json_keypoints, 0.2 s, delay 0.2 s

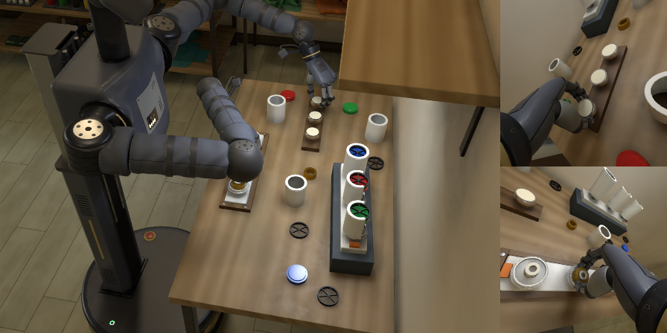R 345 88 61, 0 0 -100, 93 -36 0, 28, tips 13 25 124, 24 66 125, 7 70 125, -9 40 62, -21 39 56. L 517 404 47, 2 -1 -100, -77 64 -2, 38, tips 15 -20 125, 23 -73 125, 6 -73 125, -10 -43 56, -22 -42 51. Base. Camera 571 -934 1075, -14 69 -71, 98 21 0
{"right": {"points": [344.9, 88.2, 181.0, 322.6, 96.7, 61.0, 367.0, 79.3, 61.0], "thumb": [13.5, 25.3, 123.9], "index": [24.2, 66.3, 124.7], "middle": [7.0, 69.7, 125.3], "ring": [-9.4, 40.0, 62.0], "little": [-20.5, 39.0, 55.8]}, "left": {"points": [515.3, 405.7, 167.3, 494.9, 423.3, 46.8, 539.7, 385.7, 47.9], "thumb": [14.8, -19.8, 124.6], "index": [23.5, -73.3, 125.5], "middle": [5.8, -73.2, 125.4], "ring": [-10.0, -42.9, 55.9], "little": [-21.9, -41.6, 50.7]}, "base": [0.0, 0.0, 0.000]}

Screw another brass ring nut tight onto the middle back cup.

{"right": {"points": [344.5, 86.6, 180.6, 329.5, 92.7, 60.6, 359.4, 79.5, 60.7], "thumb": [19.2, 52.3, 114.9], "index": [22.3, 55.4, 121.8], "middle": [5.9, 54.2, 119.8], "ring": [-10.4, 40.0, 58.5], "little": [-20.5, 39.1, 53.1]}, "left": {"points": [515.2, 405.2, 167.2, 500.4, 418.2, 46.8, 534.0, 390.0, 47.6], "thumb": [16.3, -34.5, 122.2], "index": [22.9, -65.4, 123.4], "middle": [5.8, -66.9, 123.9], "ring": [-10.1, -43.2, 55.8], "little": [-21.2, -40.8, 51.4]}, "base": [-0.1, 0.0, 0.000]}
